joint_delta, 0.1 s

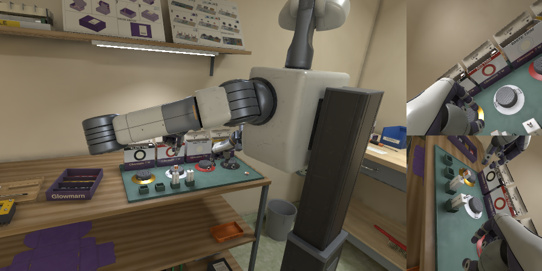R joints 6 23 -45 134 0 -87 13, 382 -68 106, 14 -17 -97, 82 57 2, 17, tips 15 24 125, 15 69 126, 6 44 74, -10 40 66, -21 39 59. L joints 64 49 -85 129 24 -74 75, 484 114 177, 14 -3 -99, -97 20 -14, 7, tips 15 -31 124, 16 -62 125, 6 -43 74, -10 -40 66, -22 -39 59. Torso joints 790. Camera -304 657 564, 71 -63 -31, -65 -76 7

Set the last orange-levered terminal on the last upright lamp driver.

R443504579519501487591501t500500500i500500500m500500500r500500500l500500500 L482525484514474517509500t500500500i500500500m500500499r500500500l500500500
